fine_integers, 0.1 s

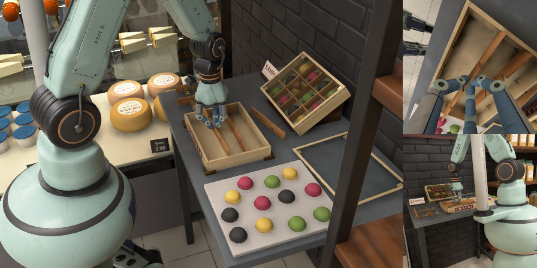R 346 146 41, 0 -4 -100, 100 3 0, 0, tips 0 -9 146, 5 5 145, -5 5 146. Base. Camera 106 -757 732, 17 77 -61, 96 -27 -7
34607,14643,4120,21684,22362,-408,0,0,-884,14623,494,479,14463,-516,458,14578,0,0,0

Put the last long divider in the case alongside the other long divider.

34607,14643,3721,21684,22362,-408,2982,0,1771,12880,-2265,-1250,12055,2279,-1346,11979,-20,12,0
